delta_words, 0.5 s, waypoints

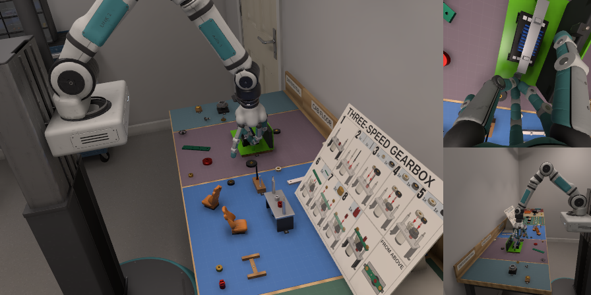R 37 648 1110, 2 98 19, 89 7 -45, 0, tips 0 -9 146, 93 -30 144, 6 5 146, -7 4 145, -93 -30 143. Base. Camera 709, -6 52 85, 99 11 0

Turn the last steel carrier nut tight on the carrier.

R left 1 up 4 away 4 ccw 26 tipright 5 open 10t500496500i519494486m502505500r499507502l481494486 B500500500
